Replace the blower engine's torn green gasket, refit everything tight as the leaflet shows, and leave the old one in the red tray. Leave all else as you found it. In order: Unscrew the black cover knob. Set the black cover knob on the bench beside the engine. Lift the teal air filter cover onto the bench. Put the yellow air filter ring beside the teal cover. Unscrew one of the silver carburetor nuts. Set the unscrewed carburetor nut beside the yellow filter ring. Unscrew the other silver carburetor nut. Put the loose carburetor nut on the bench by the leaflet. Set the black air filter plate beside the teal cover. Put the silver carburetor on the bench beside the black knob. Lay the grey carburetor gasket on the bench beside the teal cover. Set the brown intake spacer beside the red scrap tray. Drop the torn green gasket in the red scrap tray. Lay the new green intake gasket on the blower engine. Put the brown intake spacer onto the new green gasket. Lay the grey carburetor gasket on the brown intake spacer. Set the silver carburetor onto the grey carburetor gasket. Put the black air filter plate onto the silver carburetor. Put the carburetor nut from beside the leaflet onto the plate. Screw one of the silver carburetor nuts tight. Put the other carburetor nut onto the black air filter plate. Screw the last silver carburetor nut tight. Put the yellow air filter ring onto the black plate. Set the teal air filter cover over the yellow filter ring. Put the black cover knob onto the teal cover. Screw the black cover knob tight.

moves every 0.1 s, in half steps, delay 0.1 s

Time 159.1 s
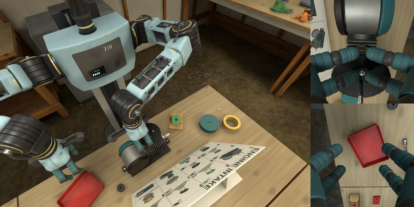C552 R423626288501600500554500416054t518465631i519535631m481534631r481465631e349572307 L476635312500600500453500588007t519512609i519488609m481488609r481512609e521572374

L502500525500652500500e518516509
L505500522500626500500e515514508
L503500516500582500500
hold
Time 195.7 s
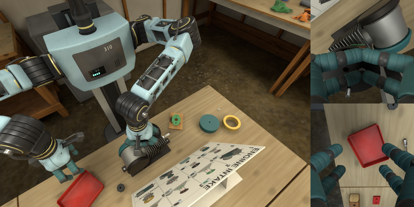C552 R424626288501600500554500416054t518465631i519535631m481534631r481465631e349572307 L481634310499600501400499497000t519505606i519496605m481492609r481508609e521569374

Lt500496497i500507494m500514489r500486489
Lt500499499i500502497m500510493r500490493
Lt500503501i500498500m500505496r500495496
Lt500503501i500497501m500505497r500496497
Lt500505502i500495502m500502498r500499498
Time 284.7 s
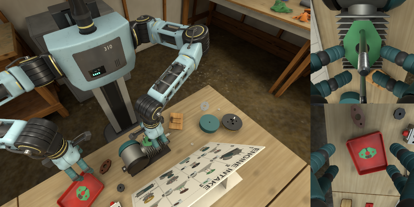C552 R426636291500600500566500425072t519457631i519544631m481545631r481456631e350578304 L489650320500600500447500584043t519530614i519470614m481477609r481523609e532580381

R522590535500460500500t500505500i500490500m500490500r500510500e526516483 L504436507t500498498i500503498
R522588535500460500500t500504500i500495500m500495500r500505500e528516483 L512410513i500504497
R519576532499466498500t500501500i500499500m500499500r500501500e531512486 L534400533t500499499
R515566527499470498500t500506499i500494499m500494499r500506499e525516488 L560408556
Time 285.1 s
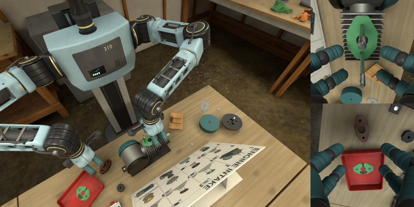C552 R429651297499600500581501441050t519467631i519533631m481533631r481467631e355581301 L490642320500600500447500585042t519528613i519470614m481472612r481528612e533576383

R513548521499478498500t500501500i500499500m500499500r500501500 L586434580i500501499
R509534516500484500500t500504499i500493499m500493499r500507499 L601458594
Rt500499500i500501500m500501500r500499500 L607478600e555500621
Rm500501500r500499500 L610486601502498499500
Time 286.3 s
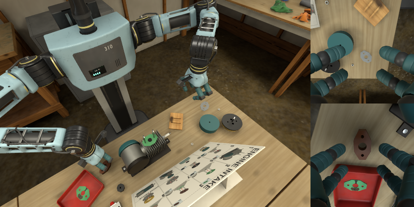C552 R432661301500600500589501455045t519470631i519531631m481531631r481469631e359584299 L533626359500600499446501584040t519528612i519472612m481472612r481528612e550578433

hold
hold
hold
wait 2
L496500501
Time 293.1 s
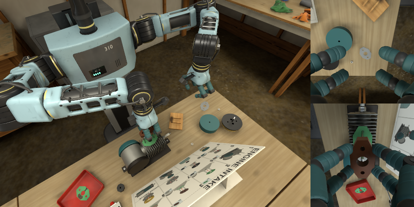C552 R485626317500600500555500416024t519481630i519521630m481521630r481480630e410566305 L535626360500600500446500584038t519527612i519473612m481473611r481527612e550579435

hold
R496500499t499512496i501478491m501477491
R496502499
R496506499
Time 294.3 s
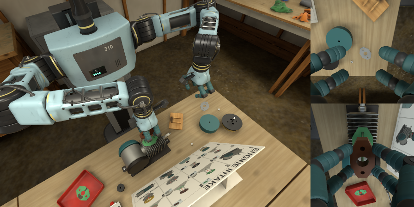C552 R485630317500600500555500416024t519480630i519521630m481521630r481480630e410567304 L535626360500600500446500584038t519527612i519473612m481473611r481527612e550579435

hold
hold
hold
R496500499
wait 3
R496504499
R496512501
R496516501499502498500
R496518501
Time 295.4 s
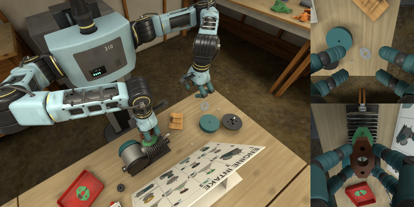C552 R485630317500600500555500416024t519480630i519521630m481521630r481480630e409568304 L535626360500600500446500584038t519527612i519473612m481473611r481527612e550579435

hold
R498508501500500500500
Re505498503
hold
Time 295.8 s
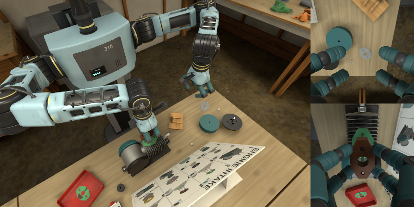C552 R485632317501600500554499416024t519480630i519521630m481521630r481480630e409568304 L535626360500600500446500584038t519527612i519473612m481473611r481527612e550579435

hold
R496496501
hold
R496502501
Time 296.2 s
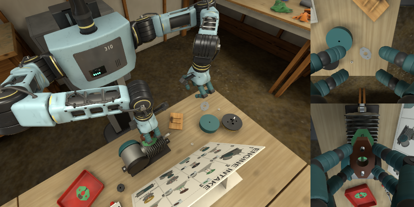C552 R485633317500600500554500416024t519480630i519521630m481521630r481480630e410568304 L535626360500600500446500584038t519527612i519473612m481473611r481527612e550579435

R496512499
R496524499
R496536499
R495544497
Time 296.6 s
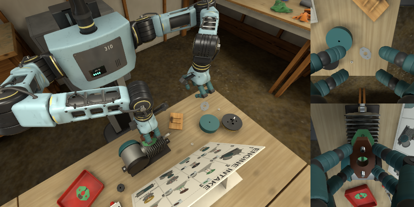C552 R485635317500600500554500416024t519480630i519521630m481521630r481480630e410569304 L535626360500600500446500584038t519527612i519473612m481473611r481527612e550579435

R495546497
R495542497
R495532497
R496522499
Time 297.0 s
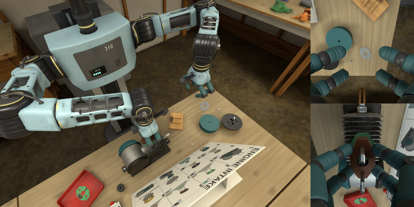C552 R485642317500600500554500416024t519480630i519521630m481521630r481480630e410572303 L535626360500600500446500584038t519527612i519473612m481473611r481527612e550579435

hold
hold
hold
Rt500509497i500483494m500482493r500517493 L501506504500496500500
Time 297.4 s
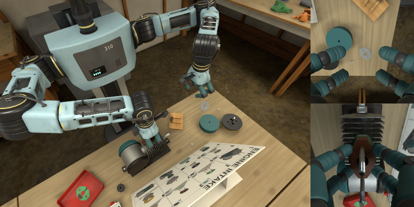C552 R485644317500600500554500416024t519480630i519521630m481521630r481480630e411573303 L535626360500600500446500584038t519527612i519473612m481473611r481527612e550579435

Rt500503499i500494498m500494498r500506498 L507518510500492500500
Rt500499500i500501500m500501500r500499500 L519536519500486500500
R496498499t500497500i500503500m500503500r500497500 L527554527500480500500
R496488499t500495500i500505500m500505500r500495500 L539574536500472500500
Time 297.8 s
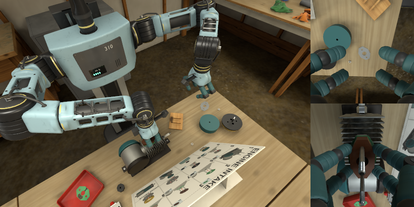C552 R485644317500600500554500416027t519479630i519522630m481522630r481478630e411573303 L537629362500600500442500581038t519527612i519473612m481473611r481527612e550580436

R496470499t500492500i500508500m500508500r500492500 L547588544500468500500
R493442498t500492501i500508501e489472504 L553596548499464498500
R486416496t500496501i500504501m500504501e480460504 L556600551499462498500
R462404485r500498501e457456497 L556600551499462498500
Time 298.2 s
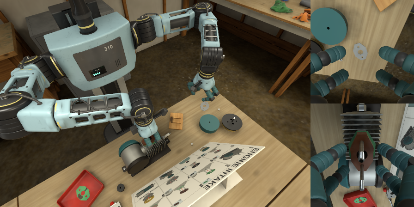C552 R484639317500600500554500416043t519470631i519530631m481529631r481471630e410572303 L546644368499600500428500569038t519527612i519473612m481473611r481527612e549585444

R434406471e431462488 L554598550499462498500
R404432455e403476480 L548590546499466498500
R386460446e386492478 L542578539499470498500
R374484441e378504480 L532558530499476498500
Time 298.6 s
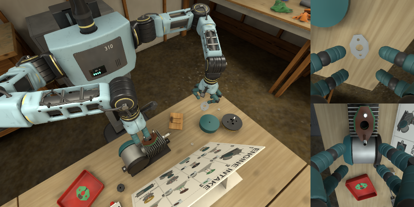C552 R474625312501600500554499416044t519470631i519530631m481530631r481470631e400565301 L555660376500600500415500553038t519527612i519473612m481473611r481527612e547589450

R371498438e374512488 L521540521499484498500
R369504439e375518496 L510522512
R369506439e375524504 L504510507500496500500
R367506439e376530512
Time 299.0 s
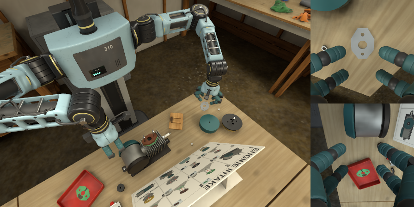C552 R454624302501600500554499416044t519470631i519530631m481530631r481470631e379566299 L559667379500600500411500545038t519527612i519473612m481473611r481527612e547591452

R369506439e380536519
R377508443e393536526
R389506449
R412506461
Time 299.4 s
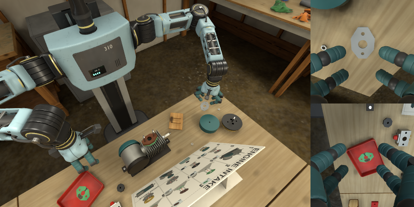C552 R433625293501600500554499416044t519470631i519530631m481530631r481470631e358571302 L559667379500600500411500545038t519527612i519473612m481473611r481527612e547591452

R436504472
R464502484
hold
R493500498
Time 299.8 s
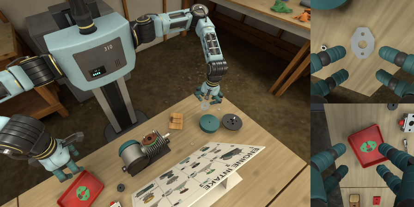C552 R423626288501600500554500416044t519470631i519530631m481530631r481470631e349576306 L559667379500600500411500545038t519527612i519473612m481473611r481527612e547591452

hold
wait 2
Rt500495500i500505500m500505500r500495500 L496508501
L496520501
L497538503
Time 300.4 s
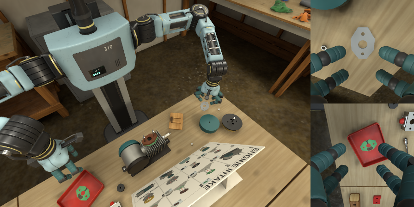C552 R423626288500600500554500416045t519469631i519531631m481531631r481469631e348576306 L559667379500600500411500545038t519527612i519473612m481473611r481527612e547591452

L497552503499500498500
L497560503e508504481
L498556501e509502476
L499544503
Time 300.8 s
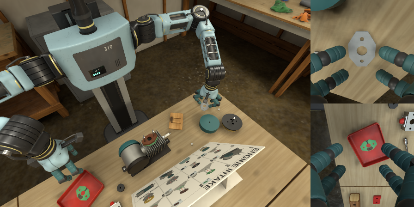C552 R423626288500600500554500416053t519465631i519535631m481535631r481465631e348576306 L558675380500600500411500545038t519527612i519473612m481473611r481527612e547592450

L498530501
L499518503
hold
hold
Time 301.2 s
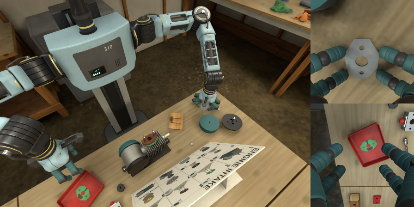C552 R423626288500600500554500416053t519465631i519535631m481535631r481465631e348576306 L558681380500600500411500545038t519527611i519473611m481473611r481527611e548592448

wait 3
Lr500501500
R503500501
Li500501500
hold
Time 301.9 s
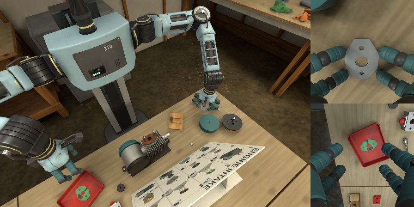C552 R423626288500600500554500416053t519465631i519535631m481535631r481465631e348576306 L558681380501600499411501545038t519527611i519473611m481473611r481527611e548592448

R501498502
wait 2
Lt500497498i500508498m500503498r500497498
hold
Lt500497498i500502498r500497498
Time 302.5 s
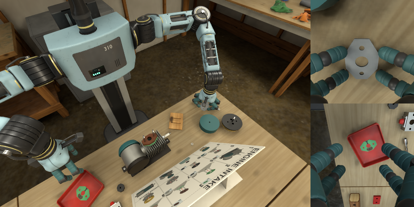C552 R423626288500600500554500416053t519465631i519535631m481535631r481465631e349576306 L558681379500600499411501545033t519526610i519476610m481474610r481526610e548592448

Lt500496499i500503499m500504499r500496499
Lt500495500i500501500m500505500r500499500
Lt500499500i500501500m500501500
Lt500498499i500504498m500503498r500496498
Lt500497497i500508496m500506496r500493497
Lt500495497i500509495m500508495r500491496
Lt500495497
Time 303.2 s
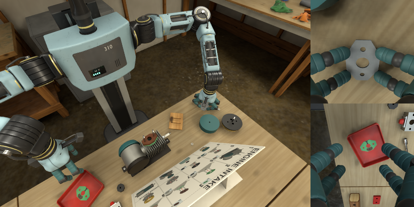C552 R423626288500600500554500416053t519465631i519535631m481535631r481465631e349576306 L558682380501600500411501545028t519523609i519478609m481477609r481524609e548592448

L498496501
L498492501
L498484501
L498476501
L498466501
L499454503
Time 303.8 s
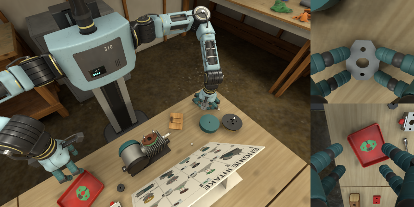C552 R423626288500600500554500416053t519465631i519535631m481535631r481465631e349576306 L558680379501600500411501545028t519523609i519478609m481477609r481524609e548592448

L499450503
L500456500
L500470500
L498484501
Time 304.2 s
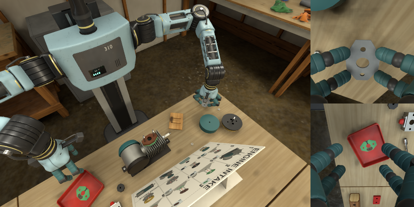C552 R423626288500600500554500416053t519465631i519535631m481535631r481465631e349576306 L558672380501600499411501545028t519523609i519478609m481477609r481524609e547591451

hold
hold
hold
L489492493500502500500
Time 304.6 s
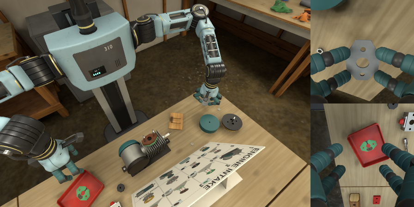C552 R423626288500600500554500416053t519465631i519535631m481535631r481465631e349576306 L558670380500600500411501545028t519523609i519478609m481477609r481524609e547591452

L477484482500504500500
L457470463500510500500
L439458448502512499500
L420446433502516499500
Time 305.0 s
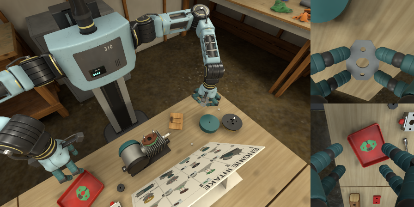C552 R423626288500600500554500416053t519465631i519535631m481535631r481465631e349576306 L554668376500600500412501547028t519523609i519478609m481477609r481524609e547591450

L409438424500518500500e517472427
L402434418501520502500e518472417
L400430416501520502500e513466403
L400432416501520502500e508466399
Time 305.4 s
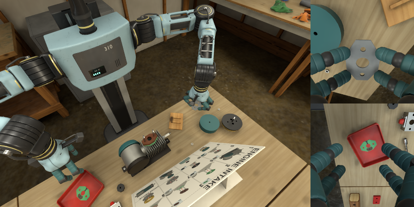C552 R423626288500600500554500416053t519465631i519535631m481535631r481465631e349576306 L540658363501600500417500556028t519523609i519478609m481477609r481524609e550587439

L400432416499520503500
L400434416498520501500
L400430416498520501500
L400432416500520500500
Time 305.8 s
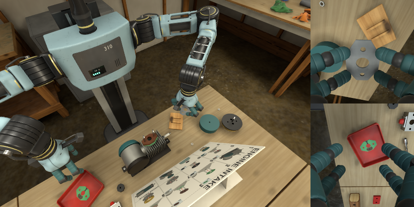C552 R423626288500600500554500416053t519465631i519535631m481535631r481465631e349575306 L524647350501600500424500565028t519523609i519478609m481477609r481524609e551582423

L400432416501520502500e466462387
L400434416501522502500e456460388
L400434416499522503500
L399442415498522501500
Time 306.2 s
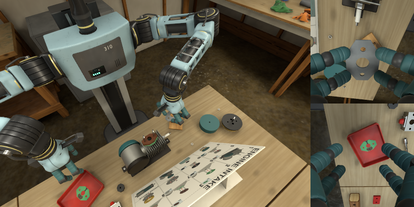C552 R423626288500600500554500416053t519465631i519535631m481535631r481465631e349575306 L507636336501600501432499573028t519523609i519478609m481477609r481524609e545576404

L397452413498520501500
L402472418498520501500
L414492429498516501500e432494419
L441514452498512501500
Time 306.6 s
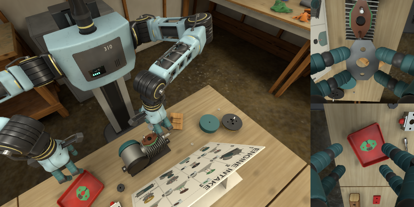C552 R423626288500600500554500416053t519465631i519535631m481535631r481465631e349575306 L491628322501600502441499581028t519523609i519478609m481477609r481524609e535572386

L466526473
L489524491496504501500
hold
hold
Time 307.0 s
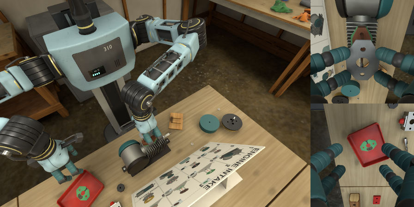C552 R423626288500600500554500416053t519465631i519535631m481535631r481465631e349576306 L484632317501600501445499583028t519523609i519478609m481477609r481524609e528572379

hold
hold
hold
hold
